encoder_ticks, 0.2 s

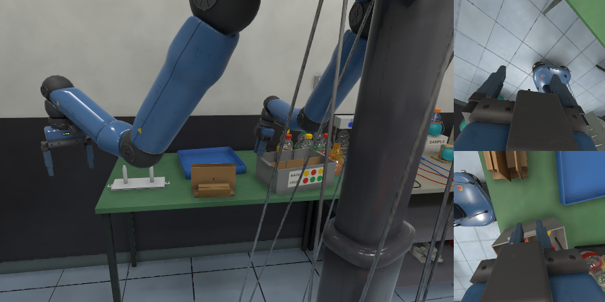R joints 19 28 65 12 -92 -87, 593 -341 162, 8 19 -98, 93 -36 1, 28. L joints 24 29 85 0 -114 -24, 550 423 276, 0 0 -100, 0 -100 0, 94. Torso joints 816. Base. Camera -356 512 636, 76 -54 -35, -57 -82 3
2262,2367,2791,2187,997,1058,28,2318,2381,3015,2047,747,1778,94,816,0,0,2048

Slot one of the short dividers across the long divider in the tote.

2209,2370,2783,2213,1027,1130,28,2318,2381,3016,2048,747,1778,94,816,0,0,2048
